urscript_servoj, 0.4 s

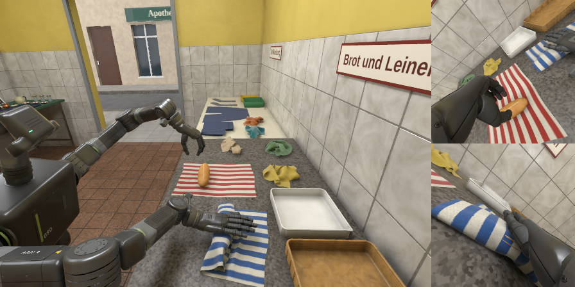R joints 107 9 -111 83 -150 71 -78, 686 4 -10, 47 -5 -88, 88 -9 47, 29, tips 55 104 73, 27 143 97, 4 153 102, -18 145 97, -40 123 86. L joints -44 121 79 98 90 -76 35, 549 301 183, 0 0 -100, -100 9 0, 32, tips 15 -23 124, 21 -70 125, 4 -70 125, -13 -71 122, -28 -73 110. Torso joints 171. Base. Camera 635 -550 604, 2 91 -41, 100 -3 -3
servoj([1.8639, 0.1645, -1.9369, 1.4477, -2.6213, 1.2313, -1.3535]) # right
rq_move(178) # right
set_thumb([0.055, 0.104, 0.073]) # right
set_index([0.027, 0.143, 0.097]) # right
set_middle([0.004, 0.153, 0.102]) # right
set_ring([-0.018, 0.145, 0.097]) # right
set_little([-0.040, 0.123, 0.086]) # right
servoj([-0.7683, 2.1036, 1.3836, 1.7173, 1.5688, -1.3335, 0.6060]) # left
rq_move(171) # left
set_thumb([0.015, -0.023, 0.124]) # left
set_index([0.021, -0.070, 0.125]) # left
set_middle([0.004, -0.070, 0.125]) # left
set_ring([-0.013, -0.071, 0.122]) # left
set_little([-0.028, -0.073, 0.110]) # left
set_torso([0.171])
set_base([0.000, 0.000, 0.0000])

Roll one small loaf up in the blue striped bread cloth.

servoj([1.8525, 0.1485, -1.9391, 1.3695, -2.6177, 1.1786, -1.3817]) # right
rq_move(175) # right
set_thumb([0.056, 0.103, 0.075]) # right
set_middle([0.004, 0.154, 0.102]) # right
set_ring([-0.018, 0.144, 0.097]) # right
set_little([-0.040, 0.123, 0.085]) # right
servoj([-0.7682, 2.1042, 1.3837, 1.7163, 1.5691, -1.3337, 0.6056]) # left
